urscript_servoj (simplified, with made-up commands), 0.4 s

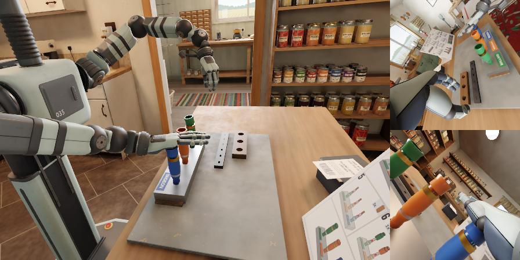R joints 108 40 50 123 -3 55 -67, 551 -71 112, 53 19 -82, 78 25 57, 25, tips 47 87 63, 22 120 81, 4 129 86, -14 119 86. L joints 138 43 35 80 31 -46 -89, 566 274 218, 0 0 -100, -56 83 0, 39, tips 12 -13 104, 20 -65 105, 5 -65 105, -9 -34 55. Torso joints 727. Base. Camera 714 -567 460, -23 86 -45, 97 22 -8
right: servoj([1.8788, 0.6931, 0.8690, 2.1395, -0.0516, 0.9674, -1.1654])
right: rq_move(177)
right: set_thumb([0.047, 0.087, 0.063])
right: set_index([0.022, 0.120, 0.081])
right: set_middle([0.004, 0.129, 0.086])
right: set_ring([-0.014, 0.119, 0.086])
left: servoj([2.4161, 0.7447, 0.6047, 1.4015, 0.5351, -0.8029, -1.5534])
left: rq_move(131)
left: set_thumb([0.012, -0.013, 0.104])
left: set_index([0.020, -0.065, 0.105])
left: set_middle([0.005, -0.065, 0.105])
left: set_ring([-0.009, -0.034, 0.055])
set_torso([0.727])
set_base([0.000, 0.000, 0.0000])

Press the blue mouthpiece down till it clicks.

right: servoj([1.8592, 0.6823, 0.8448, 2.1298, -0.1051, 0.9750, -1.1959])
right: set_ring([-0.014, 0.121, 0.082])
left: servoj([2.4145, 0.7435, 0.6050, 1.3995, 0.5346, -0.8037, -1.5532])
left: rq_move(130)
left: set_middle([0.005, -0.066, 0.105])
set_base([0.000, 0.000, -0.0001])
